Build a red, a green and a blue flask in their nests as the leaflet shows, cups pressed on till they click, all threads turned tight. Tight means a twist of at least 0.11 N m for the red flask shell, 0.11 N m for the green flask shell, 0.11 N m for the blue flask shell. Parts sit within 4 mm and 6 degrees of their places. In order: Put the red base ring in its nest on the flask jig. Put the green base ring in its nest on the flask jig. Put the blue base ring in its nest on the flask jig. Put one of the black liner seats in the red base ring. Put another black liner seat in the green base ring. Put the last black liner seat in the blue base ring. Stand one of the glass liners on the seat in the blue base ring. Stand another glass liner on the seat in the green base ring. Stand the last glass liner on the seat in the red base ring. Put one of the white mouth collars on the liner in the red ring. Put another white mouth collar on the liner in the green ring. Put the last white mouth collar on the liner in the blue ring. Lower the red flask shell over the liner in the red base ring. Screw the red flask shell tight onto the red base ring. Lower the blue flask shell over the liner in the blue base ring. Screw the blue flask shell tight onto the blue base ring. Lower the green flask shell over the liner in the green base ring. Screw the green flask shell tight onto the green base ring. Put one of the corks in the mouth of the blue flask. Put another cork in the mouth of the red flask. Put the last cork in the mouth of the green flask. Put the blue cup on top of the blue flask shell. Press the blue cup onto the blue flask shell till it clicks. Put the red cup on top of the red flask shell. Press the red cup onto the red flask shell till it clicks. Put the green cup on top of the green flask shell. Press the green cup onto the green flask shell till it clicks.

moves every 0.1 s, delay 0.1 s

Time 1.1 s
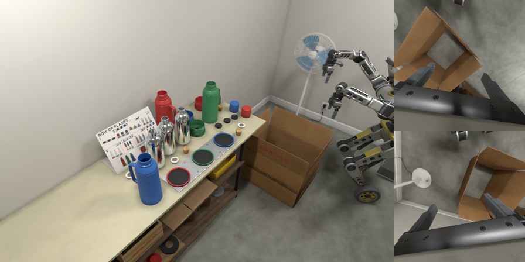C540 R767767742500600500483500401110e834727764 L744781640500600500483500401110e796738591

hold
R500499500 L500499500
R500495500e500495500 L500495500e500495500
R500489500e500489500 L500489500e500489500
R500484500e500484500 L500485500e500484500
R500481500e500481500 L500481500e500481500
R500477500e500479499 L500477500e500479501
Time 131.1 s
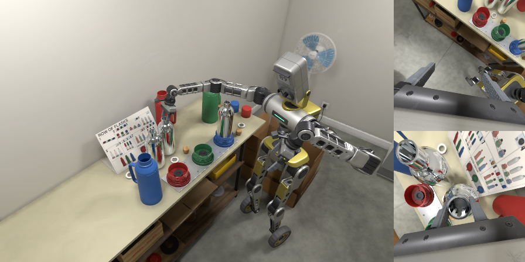C540 R445761589471594481445500583045e529714625 L579707450460591514533500594110e665688431

R500500501501500500490
R500500501500500500490
R500500501500500500490
hold
hold
hold
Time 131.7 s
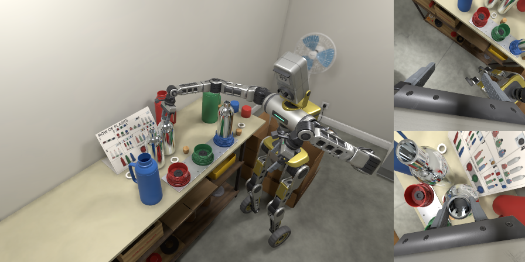C540 R446761590471594481445500583046e529714625 L579707450460591514533500594110e665688431

hold
R500489500
R502477500501501500500
R509466495500503501500
R519462492499505501500e509485516
R530465489499506500500
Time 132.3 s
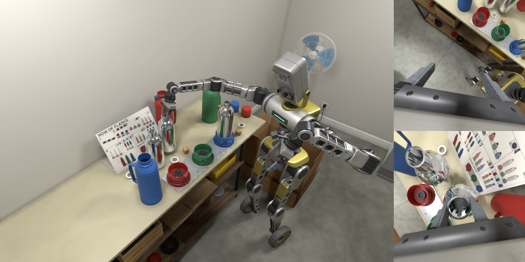C540 R447753589471594483447499584046e529711626 L579707450460591514533500594110e665689431

R538470487499507500500
R542476485500508500500
R544478485500509500500
R546482485499510500500
R547485486499510501500
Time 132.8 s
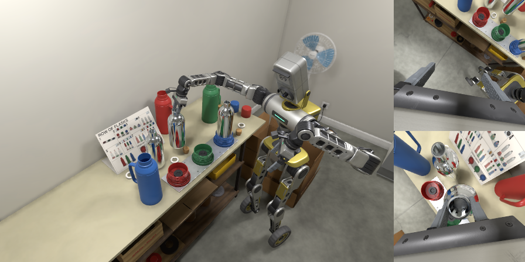C540 R467739582469594487459499591046e535707636 L579707451460591514533500594110e665689431

R548487487500511500500
R549489487500512500500
R549491488500512500500
R549494490500513500500
R544498492499513500500
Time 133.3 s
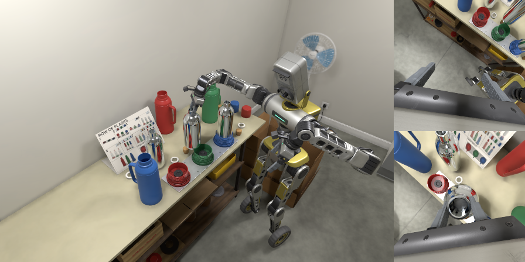C540 R493733575466594493479499598046e539706641 L579707450460591514533500594110e665689431

R536504495499511500500
R521510498500506499500e502497502
R507513499e501501502
R500508499e500503501
R500502500500500500500e500501500
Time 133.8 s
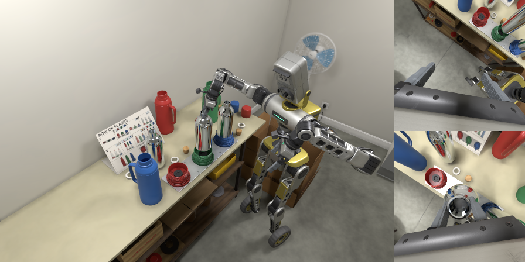C540 R508736572466594498494500600046e539705641 L579707451460591514533500594110e665688431

Re500500500
hold
hold
R500508499
R500517499
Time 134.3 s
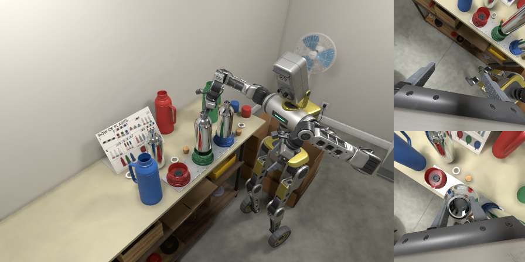C540 R508737572466594498494500600046e539706642 L579707450460591514533500594110e665689431

R501519501
R501516500
R500513500
R500511500
R501506500
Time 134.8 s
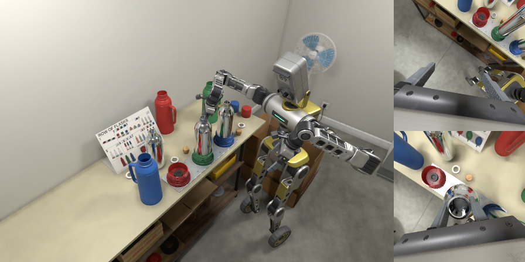C540 R507747572466594498494500600046e540709643 L579707450460591514533500594110e665689431

hold
hold
hold
R500501500500500499520
hold
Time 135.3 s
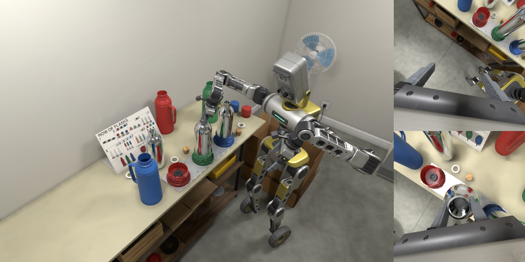C540 R508748572465594498494500600046e540709643 L579707450460591514533500594110e665689431

hold
hold
R500498500
R500488500
R499477500
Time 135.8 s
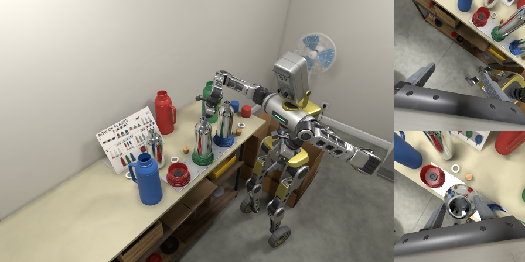C540 R508748572466594498494500600066e540709643 L579707450460591514533500594110e665689431

R494471498500498502500
R486470495500496503509e496488493
R470480491499493504500
R455492488499490505500
R448500488499490506500
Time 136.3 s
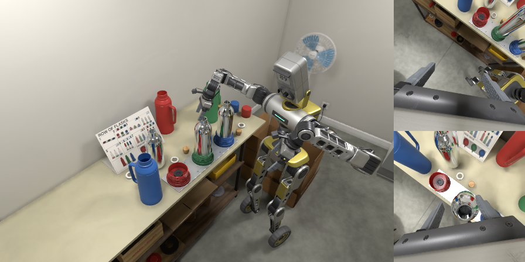C540 R498735570462592494486500599075e538705640 L579707450460591514533500594110e665688431

R446501489499491507500
R446502490498492507500
R446502491498493507500
R446503491498494507500e491500483
R446504491498495507500e489499478
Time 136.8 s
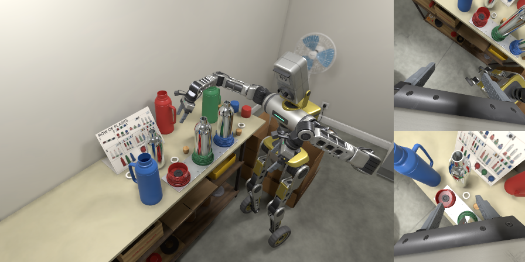C540 R469735564454587486471500596075e533706632 L579707450460591514533500594110e665688431

R446505491498497507500e489502476
R447507491498499507500e489503473
R447509491498500507500
R448511491498500507500
R455516491498501506500
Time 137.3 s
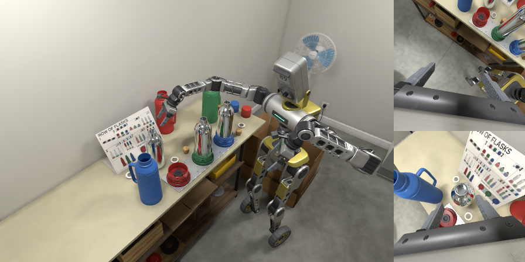C540 R441739560445581481468500595075e526707617 L579707451460591514533500594110e665688431

R464519492498501506500
R479520495499501504500
R492517499
R499510500
R500504501
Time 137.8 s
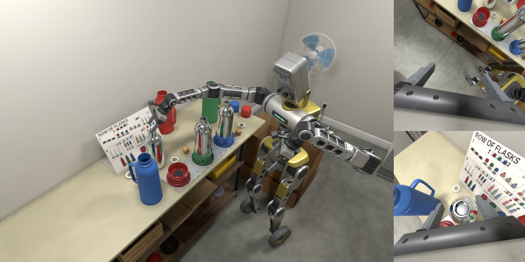C540 R428747557440577480469500595075e523711604 L579707450460591514533500594110e665688431

hold
hold
R500509499500500501500
R500517499
R500524499
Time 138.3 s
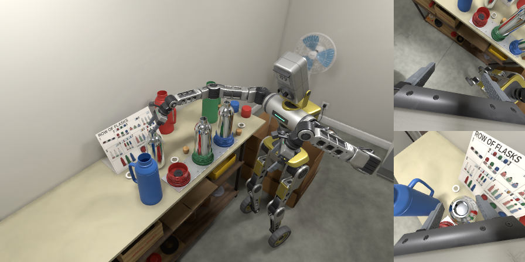C540 R428750557439577480469500595075e523712605 L579707450460591514533500594110e665688431

R500525500
R500521500
R500513500499500500500
R500507500
R500502500
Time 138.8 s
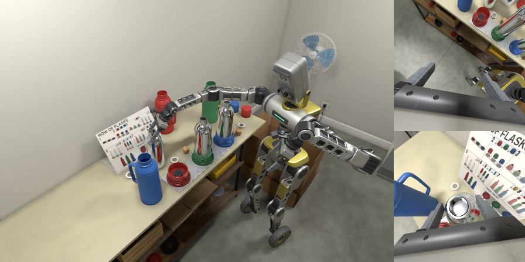C540 R428760557439577480469500595075e523717605 L579707450460591514533500594110e665688431

hold
R500499500500500500460
R500499500500500500460
R500500500500500500460
R500501500501500500490
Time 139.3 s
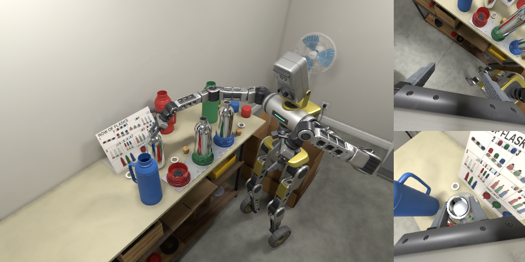C540 R428760557439576479469501595046e523717605 L579707450460591514533500594110e665688431

R500501500501500500490
R500501500501500500490
hold
R500501500500500500500
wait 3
R500489500
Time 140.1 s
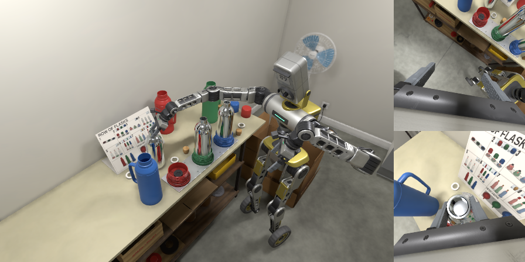C540 R428760557439576480469500595047e524717606 L579707450460591514533500594110e665688431

R501475499
R508459493500497501500
R518454486499493501500
R527456480499489501500
R533462473499486501500
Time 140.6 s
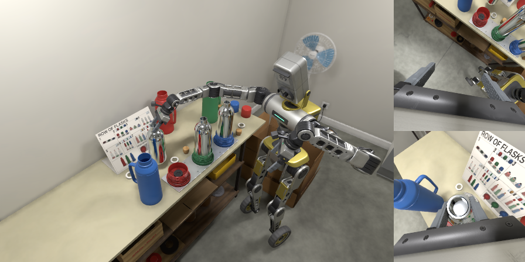C540 R433744553441577476462500593047e524712608 L579707450460591514533500594110e665688431

R538468468499484501500
R541473466499483500500
R543480465500483500500
R544487464500484500500e502494503
R542498468499485500500e501499504
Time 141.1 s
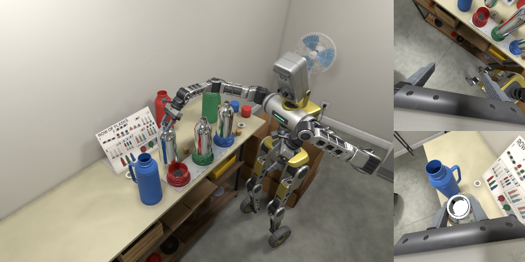C540 R454731535450577460437500578047e525707612 L579707450460591514533500594110e665688431

R537506474499486500500e501503505
R523513485500491500500
R508515495
R501510500
hold
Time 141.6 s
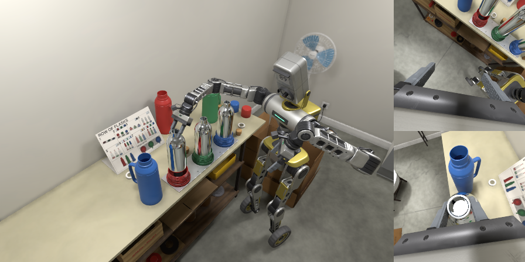C540 R467736526457577452425500567047e525708614 L579707450460591514533500594110e665688431

hold
hold
R500507500
R500516500
R501519501
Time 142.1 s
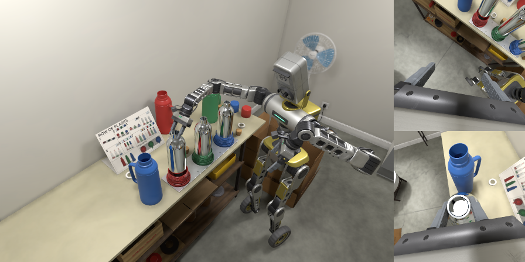C540 R467739526457577452425500567047e525709614 L579707450460591514533500594110e665688431

R501515501
R501513500
R501511500
R500506500
hold
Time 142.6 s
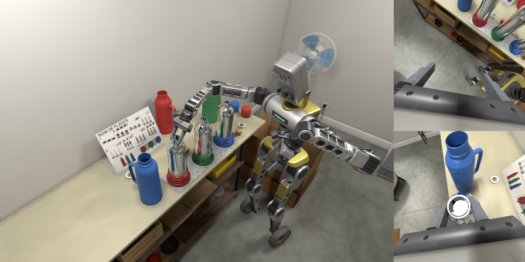C540 R467747526457577452425500567047e525713615 L579707450460591514533500594110e665688431

hold
hold
R501500500499500501519
hold
R500500501500500500500
hold
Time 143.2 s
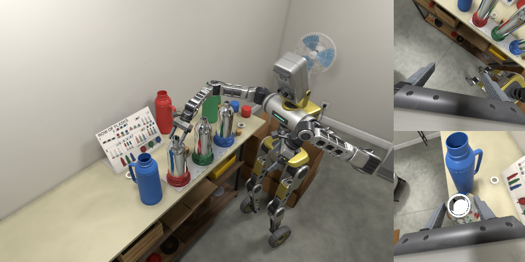C540 R467747526457576451425500567066e526713616 L579707451460591514533500594110e665688431

R500495500
R501484500
R501474503
R502469508
R504472520501498499518
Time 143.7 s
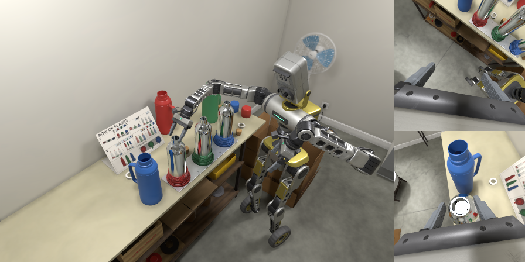C540 R467739527457576451425500567066e526711615 L579707450460591514533500594110e665688431

R507480536503495498500
R505487544504493497500
R500489542504491496500
R495491531504491496500
R491492516503493498500
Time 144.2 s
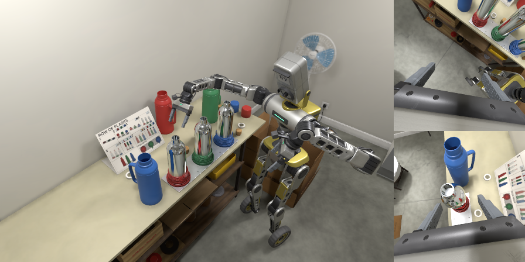C540 R469730546466581451418500558084e530708626 L579707451460591514533500594110e665689431

R491495506502496499500
hold
hold
R500500500501500500500
hold
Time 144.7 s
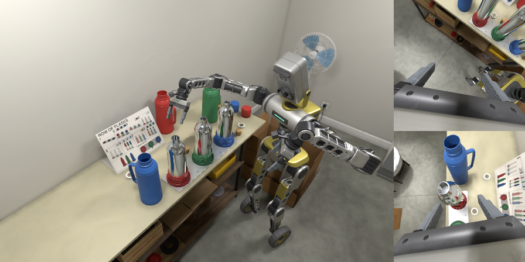C540 R466728549470582452415500553084e529707625 L579707450460591514533500594110e665689431

hold
B500500504
B500500516
B500500534
R501500498 L501500499 B500500550
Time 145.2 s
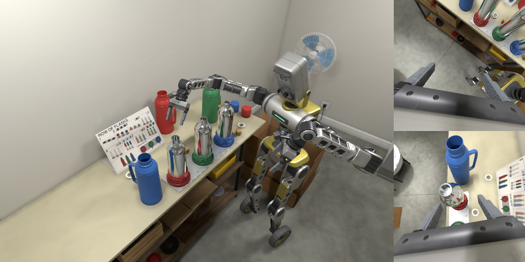C540 R466728544472582451414500550084e528707623 L582707449460591513530500595110e667688432

R501500497 B500500560
L501500499 B500500564
L501500500 B500500563
B500500556
B500500543
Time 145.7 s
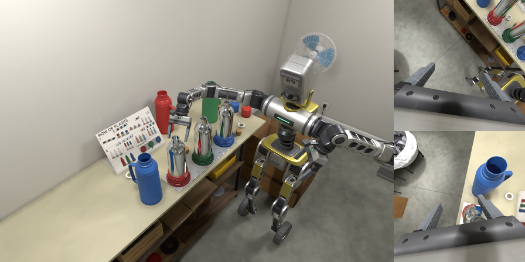C540 R474728505483583446405500530084e516707597 L608707439458591503508500600110e693689441

B500500526
R499500501 L498500501 B502500510
R498500502 B512500501
B527500499
R498502498 B542500500
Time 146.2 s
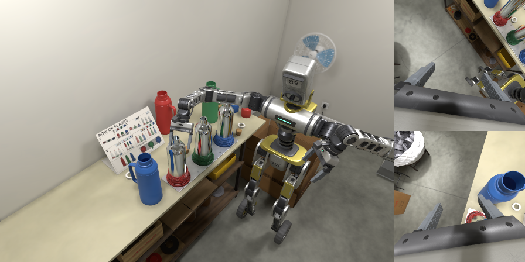C540 R475727493486582445403500524084e511707585 L614707436457590500501500600110e702689446

L497502496 B551500500
B552500500
B544500500
B530500500
B513500499
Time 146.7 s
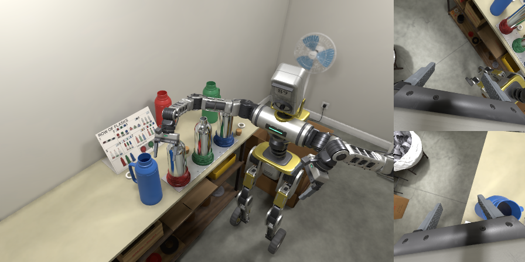C540 R458729473487583445403500523084e495707567 L596707416458591501501500600110e685688427

B502500491
B498500474
R499499502 B498500457
R498501501 L497500500 B500500447
R499500502 B501500448
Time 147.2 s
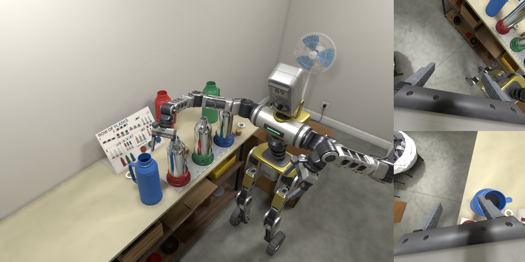C540 R453728487482583447405500532084e496707573 L585707418458591505511500599110e676689420

B501500459
R501500499 B500500477
hold
R501500497 L502501499
hold
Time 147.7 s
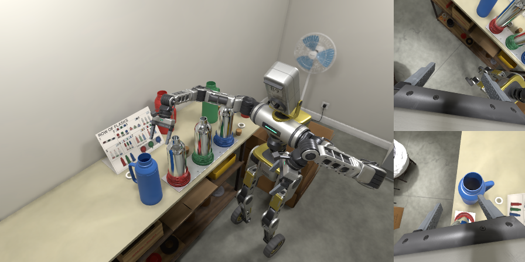C540 R449728504477582449409500542084e502707588 L573707422459591509521500598110e661688414

hold
hold
R497504511501497499500
R494509523503494499500
R491515535505492498500
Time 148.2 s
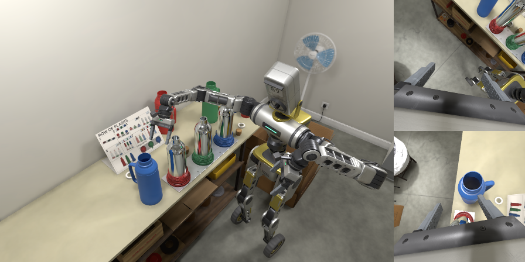C540 R448729507479583449408500539084e502707588 L574707421459591509521500598110e662689414

R490520542506490498500
R490524545507489498500
R491527545507489498500
R493530543507489498500
R496533541507488499500
